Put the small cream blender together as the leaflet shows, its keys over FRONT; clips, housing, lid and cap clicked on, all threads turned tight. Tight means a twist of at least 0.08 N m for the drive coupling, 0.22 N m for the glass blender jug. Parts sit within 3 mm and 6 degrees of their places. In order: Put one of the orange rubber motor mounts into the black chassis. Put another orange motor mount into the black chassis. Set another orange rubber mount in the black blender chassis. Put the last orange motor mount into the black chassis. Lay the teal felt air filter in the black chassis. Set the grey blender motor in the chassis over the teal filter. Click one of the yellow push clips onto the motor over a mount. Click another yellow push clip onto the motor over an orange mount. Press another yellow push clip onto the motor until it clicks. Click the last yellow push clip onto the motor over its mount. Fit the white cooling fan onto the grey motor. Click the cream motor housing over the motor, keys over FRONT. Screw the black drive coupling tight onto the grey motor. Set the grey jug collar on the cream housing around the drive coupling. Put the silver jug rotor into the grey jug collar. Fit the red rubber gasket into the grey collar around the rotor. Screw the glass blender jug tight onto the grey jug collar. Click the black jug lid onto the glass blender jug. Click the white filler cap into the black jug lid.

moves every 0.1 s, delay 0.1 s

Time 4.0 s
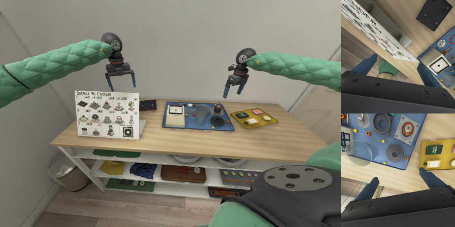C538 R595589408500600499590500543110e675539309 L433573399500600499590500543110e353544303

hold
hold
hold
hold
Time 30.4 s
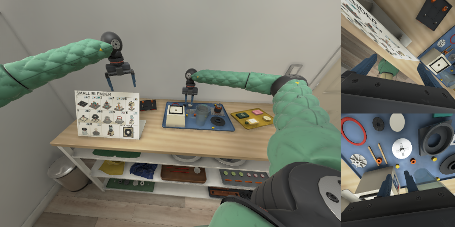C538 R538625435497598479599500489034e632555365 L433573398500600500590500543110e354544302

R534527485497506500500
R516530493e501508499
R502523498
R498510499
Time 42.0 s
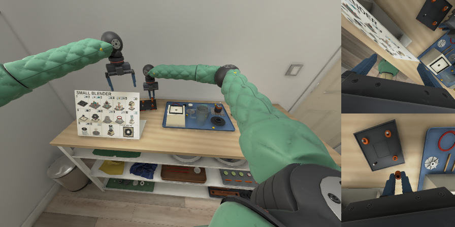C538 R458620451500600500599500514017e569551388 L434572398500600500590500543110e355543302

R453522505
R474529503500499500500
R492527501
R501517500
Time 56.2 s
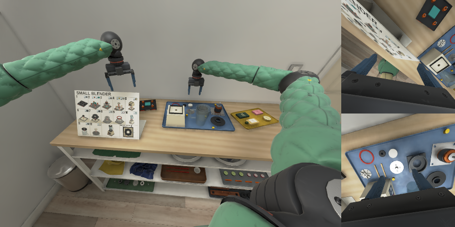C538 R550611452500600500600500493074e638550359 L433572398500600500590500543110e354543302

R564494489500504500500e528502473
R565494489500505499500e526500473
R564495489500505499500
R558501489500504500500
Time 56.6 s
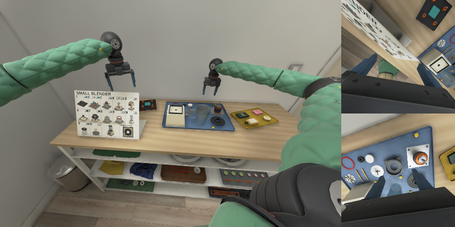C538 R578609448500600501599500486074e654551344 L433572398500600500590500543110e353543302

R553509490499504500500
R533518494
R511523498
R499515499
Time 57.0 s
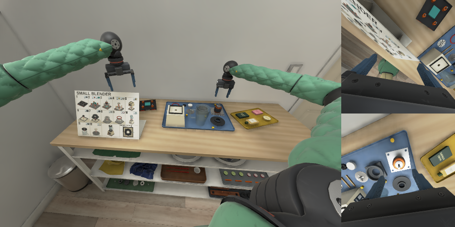C538 R599613445499600500598501481074e662554334 L433572399500600500590500543110e353543303

hold
hold
hold
R500498498
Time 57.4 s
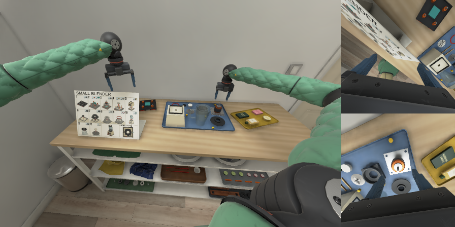C538 R599618445500600500598500481074e662555334 L433573398500600500590500543110e353543302

hold
R499503499
R499512499
R499523498
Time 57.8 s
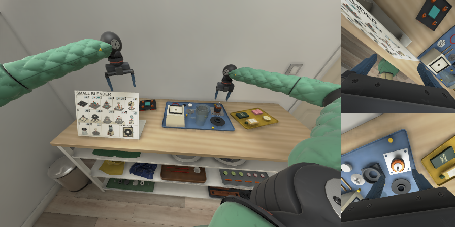C538 R599618445500600500598500481074e662555334 L433572398500600500590500543110e353543303

R499532498
R499536498501500500500
R500537498
R500531499
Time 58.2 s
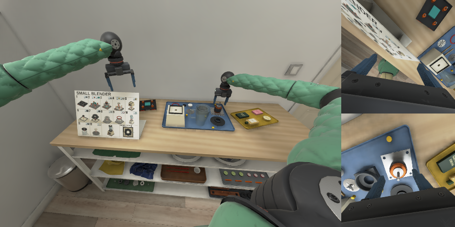C538 R599631445500600500598500481074e662557335 L433572398500600500590500543110e353543302

R499522499e491502513
R499511499
R500503498
hold
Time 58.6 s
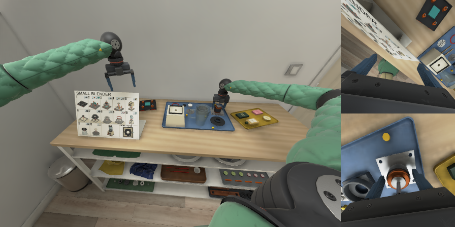C538 R598642445500600500598500481074e660558336 L433573398500600500590500543110e353543302

hold
R500498499500500500480
hold
hold
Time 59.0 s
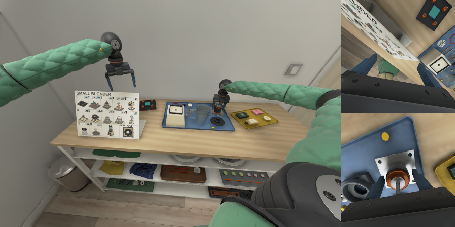C538 R599643445500600500598500481074e661558336 L433572398500600500590500543110e353543302

hold
hold
hold
R499485499500500500496
R497470499
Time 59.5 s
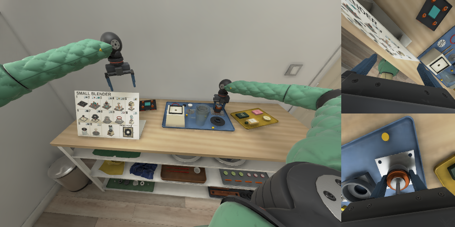C538 R599643445500600500598500481057e661558336 L433573398500600500590500543110e353543302

R486454501500499500500
R472445502501498500500
R453456505501497500500
R440471508500496500500e467493538
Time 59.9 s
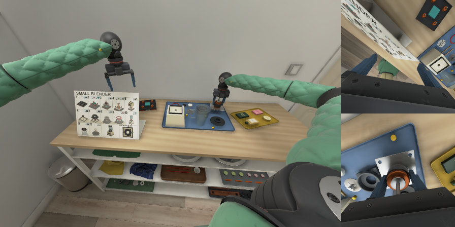C538 R593628445500600500598500483057e659556337 L432572398500600500590500543110e352543302

R433485509500495500500e462494543
R433489509500495500500e460493541
R434490508500496500500
R435488508500496500500
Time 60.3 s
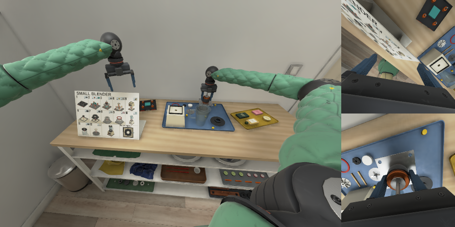C538 R567621449500600500599500489057e648553350 L433573398500600500590500543110e353543302

R435488507501496500500
R432489507501495500500
R435490508500495500500e446497537
R433489509500495500500e444497535
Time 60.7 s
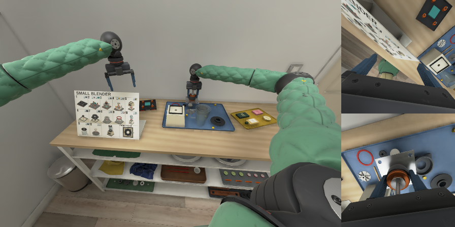C538 R540618453500600500600500495057e632552364 L433572398500600500590500543110e353543302

R433489509501496500500e443498532
R434490508501496500500e439499531
R434489508500495500500e437499528
R434488508500495501500e435500526
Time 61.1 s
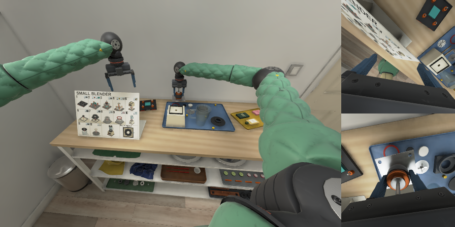C538 R512616457500600500600500502057e611549376 L433573398500600500590500543110e354543302

R434489508500496501500e433501523
R434490508501496500500
R435489508501495500500
R435490508501495500500
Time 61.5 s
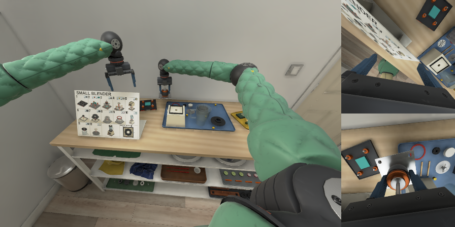C538 R484613461500600500600500508057e587548385 L434572398500600500590500543110e354543302

R435492508500496500500
R437499507500496500500
R450518506501497500500
R466536504501498500500
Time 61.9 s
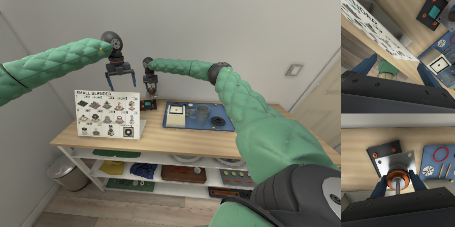C538 R457612465500600499599500515057e560549388 L434572398500600500590500543110e355543302

R485539502
R496530500
R503514499e483513499 Le504504504
R502503497e484507499
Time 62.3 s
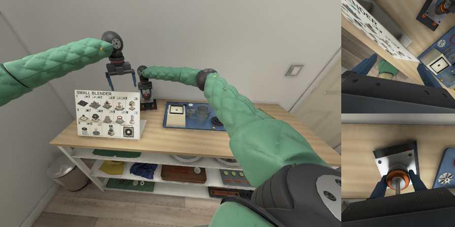C538 R448628466500600500599500517057e550557388 L435572398500600500590500543110e356543302

hold
hold
hold
hold
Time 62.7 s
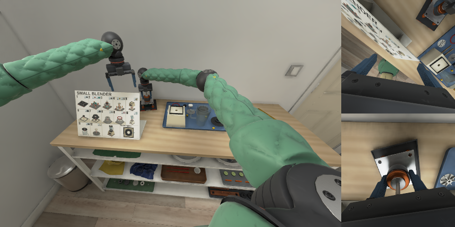C538 R448630466500600500599500517057e549557389 L434573397500600500590500543110e355543302

R501496499
R501496499
R501495499
R500495498
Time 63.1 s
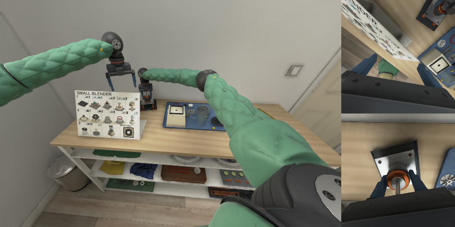C538 R448630466500600500599500517057e549557389 L434573398500600500590500543110e355543302

hold
hold
R500500498500499500500
R500505497
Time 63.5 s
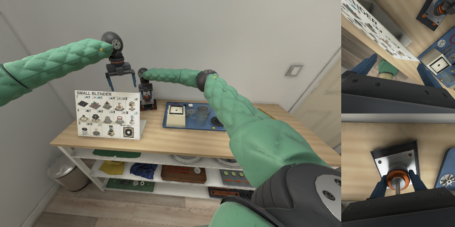C538 R448630466500600500599500517057e549557389 L434573398500600500590500543110e355543302

R500507497
R500506498
R500505499
R500506498
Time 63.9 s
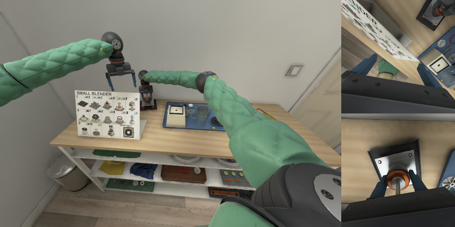C538 R448635466500600500598500518057e549559389 L434573398500600500590500543110e355543302

R500502498
hold
hold
R500500498500500500511
hold
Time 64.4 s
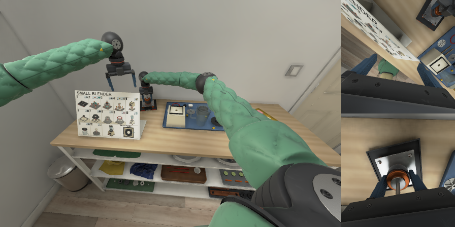C538 R448637466500600500598500518057e549561389 L434573398500600500590500543110e355543302

hold
hold
R500497499
R499485499
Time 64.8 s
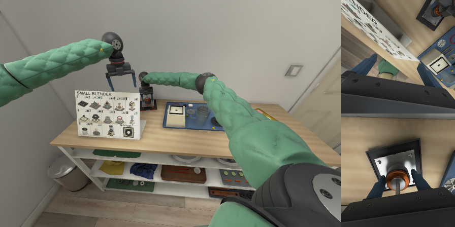C538 R448637466500600500598500518068e549561389 L434573398500600500590500543110e355543302

R500471498
R502454498
R507441498501501500462
R517437498
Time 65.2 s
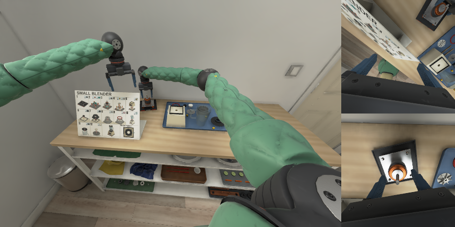C538 R449624466500600500598500518068e550556389 L434573398500600500590500543110e355543302

R530442499500501500500
R545456499499502500500
R556473499499503499500e534492497
R563488499500503499500e541496495
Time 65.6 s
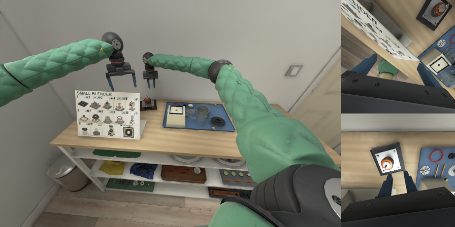C538 R464603466500600500599500515030e563546389 L434573398500600500590500543110e355543302

R563499499500503500500
R565507499500504500500
R563511499499503500500
R564512499499503500500
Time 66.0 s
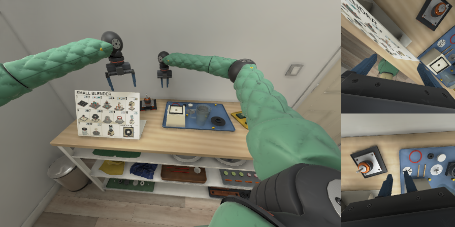C538 R491603467500600501600500510030e586544385 L434572398500600500590500543110e355543302

R565512499500503500500
R565511498500503500500e536507487
R563510498500504499500
R564510499500504499500
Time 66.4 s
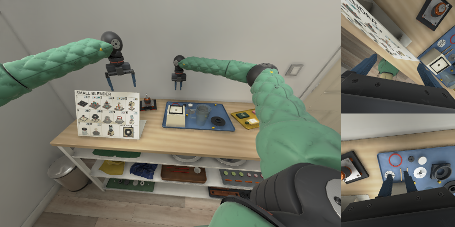C538 R518609467500600500600500506030e607547378 L434572398500600500590500543110e354543302

R563511499500503500500
R565512499500503500500
R565512499500503500500
R564511499500503500500
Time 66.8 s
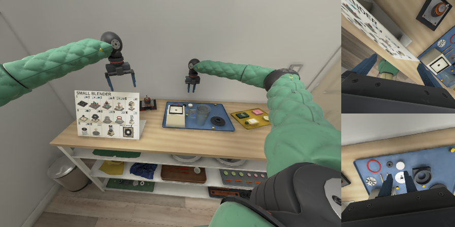C538 R546615468500600500600500501030e624550369 L433573398500600500590500543110e354543302

R563510499500503500500e521505485
R564511499500503499500
R565511499500504499500
R564511499500504500500
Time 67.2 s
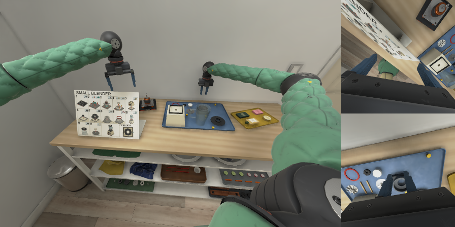C538 R573620468500600500600500496030e638552360 L433572398500600500590500543110e354543302

R562513499500503500500
R556521499500503500500
R544530498e502508499
R525532499
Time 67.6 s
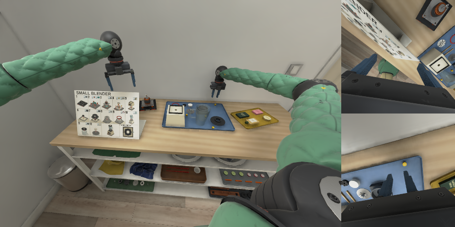C538 R598628468499600500600501491030e647555352 L433572398500600500590500543110e353543302

R508527499
R499516498
R499504498
hold
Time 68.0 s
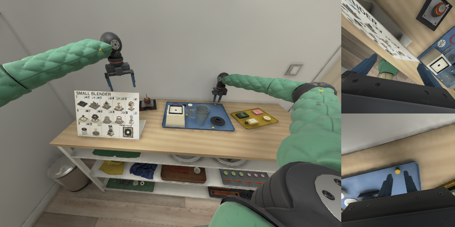C538 R602639468500600500600500491030e648558351 L433573398500600500590500543110e353543302

hold
hold
hold
R498498499
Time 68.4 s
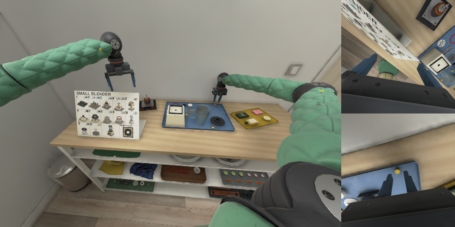C538 R602639468500600500600500491030e648558351 L433572398500600500590500543110e353543302

R497497499
hold
hold
hold
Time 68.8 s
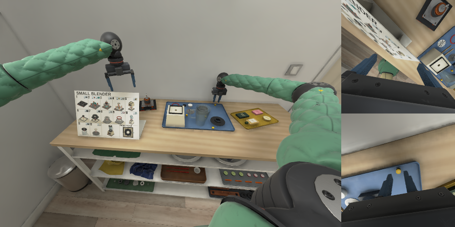C538 R602639468500600500600500491030e647558351 L433573398500600500590500543110e353543302

R500504498
R500511498
R499514498
R499512498
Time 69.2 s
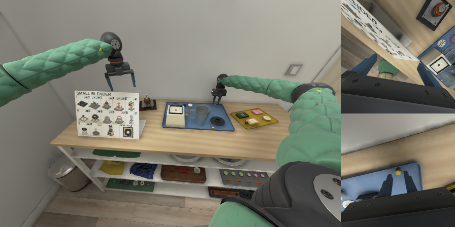C538 R602642468500600500600500491030e647559351 L433572398500600500590500543110e353543302

R500511498
R500509498
R500505499
hold
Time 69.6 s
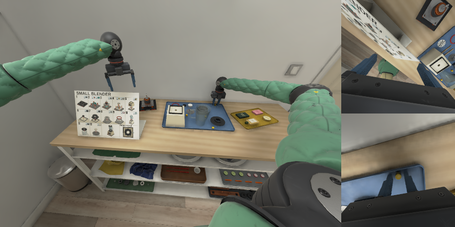C538 R602648468500600500600500491030e646560352 L433573398500600500590500543110e353543302

hold
R500497498500501499479
hold
hold
hold
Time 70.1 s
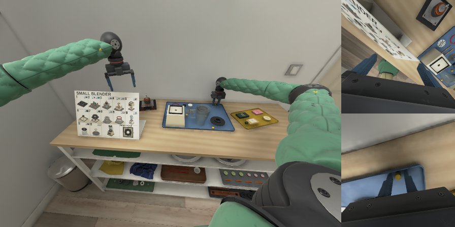C538 R602648468500600500600500490024e646561352 L433573398500600500590500543110e353543302

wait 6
R500498498
hold
hold
R500485498
R499469498
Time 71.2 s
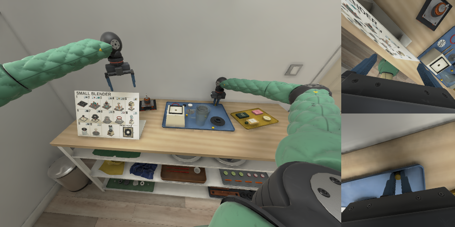C538 R602647468500600500600500490015e646561352 L433573398500600500590500543110e353543302

R498450499e497488503
R494440499
R477443500500498500500
R457456501500497500500
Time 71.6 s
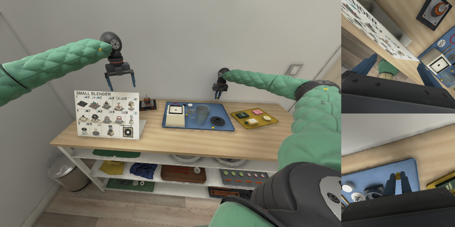C538 R600627468500600500600500490015e648556350 L433572398500600500590500543110e353543302

R441475504500497500500
R433489505500497500500e463495532
R430496504500496500500
R432496503500497500500
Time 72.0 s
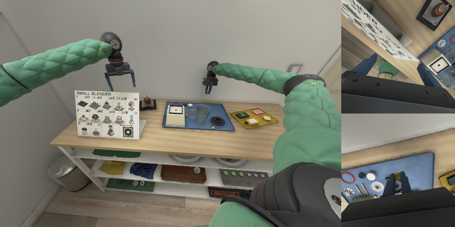C538 R575618470500600500600500495015e640552358 L433573398500600500590500543110e353543302

R431496503500497501500
R432495503500496501500
R431495504500496500500e449499530
R430496504501497500500
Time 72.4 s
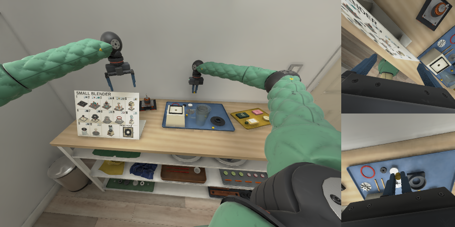C538 R546617472500600500600500501015e625552368 L433572398500600500590500543110e354543302

R432495504501497500500
R432495504500496500500
R431496503500496500500
R432497503501497500500
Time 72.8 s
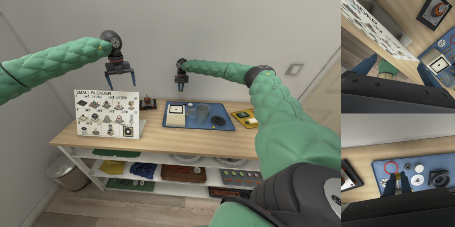C538 R517615474500600500600500506015e606549378 L433571398500600500590500543110e354542302

R431496504501497500500e432501521
R430495504500496500500
R432495504500496500500
R431497503501496501500
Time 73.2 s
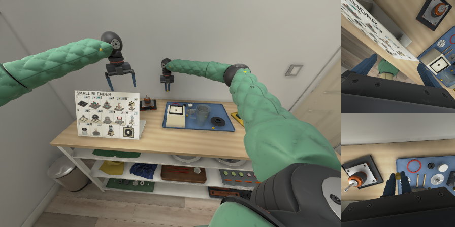C538 R488616476500600500599500511015e583549386 L434573398500600500590500543110e354543302

R432497503501497501500
R435502503501497500500
R453522502
R473541500501499500500
